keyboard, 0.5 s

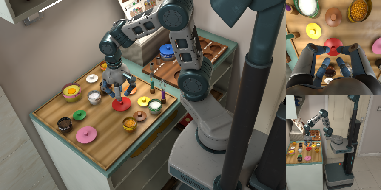R -168 935 925, 0 100 0, -100 0 -4, 36, tips 0 -28 157, 27 0 157, 0 27 158, -27 0 157. Base. Camera 1838, -5 72 70, 100 7 0

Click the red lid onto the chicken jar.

> f34
